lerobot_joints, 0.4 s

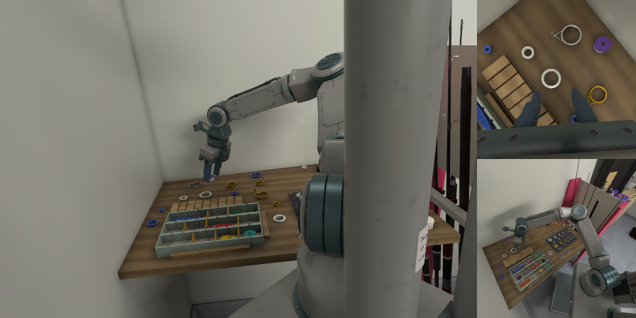R joints -122 -66 -108 92 -68 53 7, 666 -131 82, 32 13 -94, 35 -94 -1, 46. Torso joints 435. Base. Camera -170 331 485, 77 -53 -35, -60 -79 -12
{"j1.pos": -121.6, "j2.pos": -66.1, "j3.pos": -107.6, "j4.pos": 92.5, "j5.pos": -67.9, "j6.pos": 52.7, "j7.pos": 7.3, "grip.pos": 42, "t1.pos": 435.5, "forward.pos": 0.0, "left.pos": 0.0, "turn_left.pos": 0.0}

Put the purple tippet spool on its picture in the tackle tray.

{"j1.pos": -133.5, "j2.pos": -72.3, "j3.pos": -112.6, "j4.pos": 67.7, "j5.pos": -67.8, "j6.pos": 56.7, "j7.pos": 8.8, "grip.pos": 42, "t1.pos": 435.4, "forward.pos": 0.0, "left.pos": 0.0, "turn_left.pos": 0.0}
